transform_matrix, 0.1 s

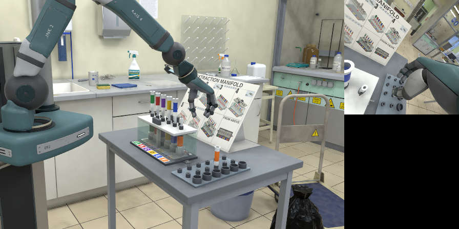R 431 405 189, -2 1 -100, 72 69 -1, 30, tips 15 24 124, 24 69 125, 6 69 125. Base. Camera 827 -632 464, -43 87 -25, 89 45 3
matrix: -0.693 0.721 -0.022 0.431 0.721 0.693 0.013 0.405 0.025 -0.007 -1.000 0.189; gripper: 0.030; thumb: 0.015 0.024 0.124; index: 0.024 0.069 0.125; middle: 0.006 0.069 0.125
base: 0.000 0.000 0.000

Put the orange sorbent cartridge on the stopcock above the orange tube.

matrix: -0.634 0.773 -0.017 0.476 0.773 0.634 0.026 0.392 0.030 0.003 -1.000 0.157; thumb: 0.015 0.025 0.124; index: 0.024 0.070 0.125; middle: 0.006 0.070 0.126
